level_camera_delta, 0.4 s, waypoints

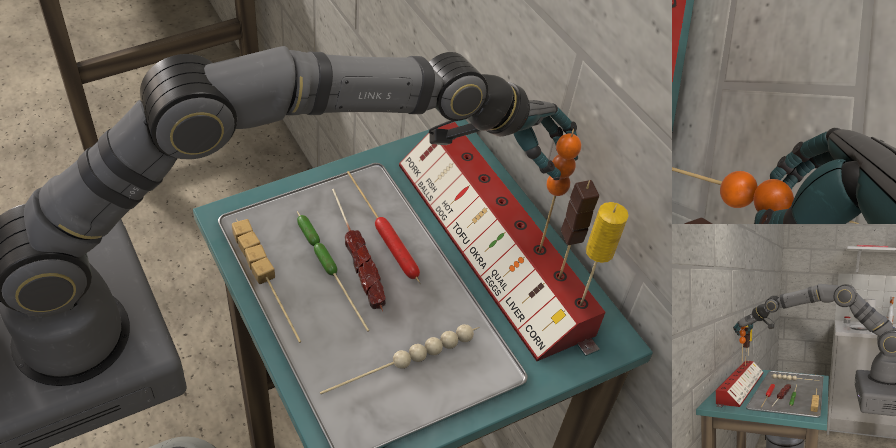R 291 859 828, 55 75 -38, 57 0 82, 26, tips 12 20 105, 20 58 105, 5 59 105. Base. Camera 1099, 0 77 64, 100 0 0

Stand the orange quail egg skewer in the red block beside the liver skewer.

R500528500500500500485t499507499i500497499m500497499 B500500500
